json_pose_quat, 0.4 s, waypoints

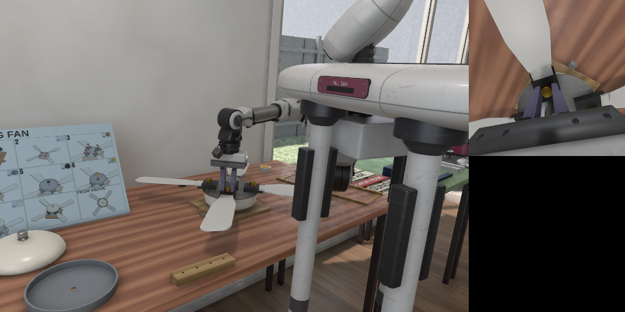R 467 219 105, 0 0 -100, 58 82 0, 20. Base. Camera -510 637 490, 88 -39 -25, -40 -92 4
{"arm": {"position": [0.467, 0.219, 0.105], "rotation": [0.002, -0.303, -0.953, -0.001], "gripper": 0.020}, "base": [0.000, 0.000, 0.000]}

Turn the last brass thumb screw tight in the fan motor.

{"arm": {"position": [0.468, 0.219, 0.105], "rotation": [0.001, 0.008, -1.000, 0.000], "gripper": 0.035}}
